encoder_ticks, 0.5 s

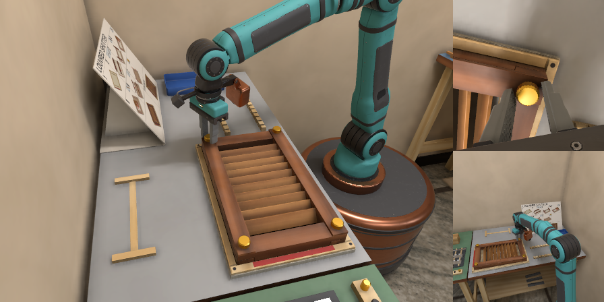R joints -19 10 97 0 72 168, 716 221 70, 0 0 -100, 51 -86 0, 32. Camera 793 966 607, -13 -77 -62, -99 16 2
1837,2165,3152,2049,2872,3957,32

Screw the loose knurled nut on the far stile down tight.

1836,2167,3150,2048,2874,3577,32
